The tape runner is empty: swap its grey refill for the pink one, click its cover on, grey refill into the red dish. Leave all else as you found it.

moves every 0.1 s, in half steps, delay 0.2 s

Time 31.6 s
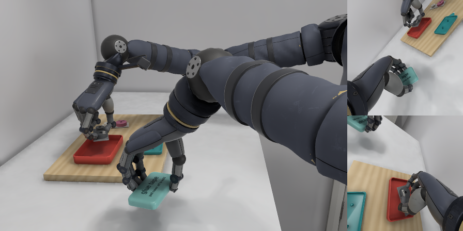C520 R450578426501600500450501413016t517525607i517567608m506544563r490542556l478542552e528547483 L490574367501600500592499460044t516482624i521422625m504423625r487423622l472428609e549528285

R500502500
R500516500501498502500
R502530499
R502538499e506514504
R502536499500498500500e505512502
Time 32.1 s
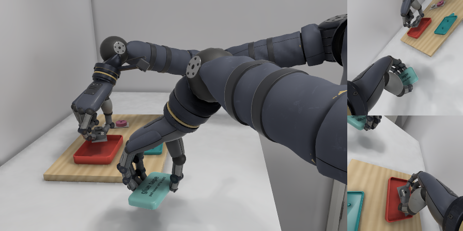C520 R450580426500600500450500413016t517525607i517567608m506545563r490543556l478542551e528548483 L490574367501600500592499460044t516482624i521423625m504423625r487423622l472428609e549528285

R502528499e503508501
R501516497e504508500
R500506500
hold
hold
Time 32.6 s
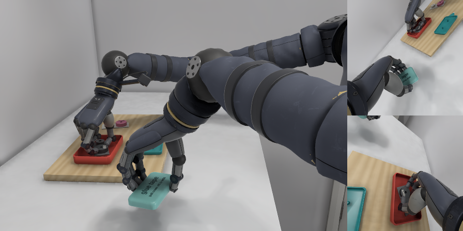C520 R450588426500600500451500413016t517525607i517567608m506545563r490543556l478542551e529551484 L490574367501600500592499460044t516482624i521423625m504423625r487423622l472428609e549528285

Rt500505498i501495498
Rt499500500i500499500 Lt500469491
Rt500498500i500501500
Rt500496501i500503500
Rt500495501i500504500
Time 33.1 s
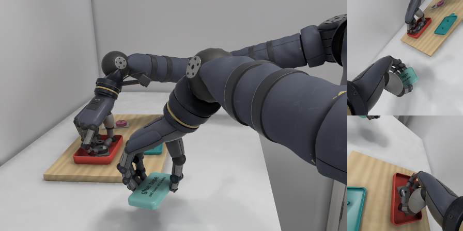C520 R450588426500600500451500413017t517525607i517568608m506545563r490543556l478542551e529551483 L490574367501600500592499460044t515482624i521423625m504423625r487423622l472428609e549528285

Rt499495500i499506500m500499503r500499502l500499501
Rt499498499m500499507r500496504l501497503
Ri499502499m500498507r500499505l501498505
R501494502t500501499m500500506r500499503
R501484502m500500505r500501505
